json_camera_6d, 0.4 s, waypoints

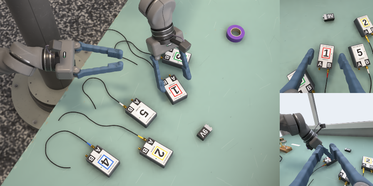R -60 -89 1015, 99 0 10, 4 90 -44, 20. L 104 -39 1147, 23 77 59, -88 43 -21, 74. Camera 1081, 1 -44 -90
{"right": {"position": [-0.060, -0.089, 1.015], "rotation": [0.093, -0.439, -0.894, 0.044, 0.899, -0.436], "gripper": 0.020}, "left": {"position": [0.104, -0.039, 1.147], "rotation": [0.413, 0.473, -0.778, -0.880, 0.428, -0.207], "gripper": 0.074}}

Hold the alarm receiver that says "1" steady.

{"right": {"position": [-0.058, -0.089, 1.015], "rotation": [0.093, -0.438, -0.894, 0.044, 0.899, -0.436], "gripper": 0.020}, "left": {"position": [0.108, -0.016, 1.181], "rotation": [0.413, 0.471, -0.779, -0.879, 0.428, -0.207], "gripper": 0.074}}
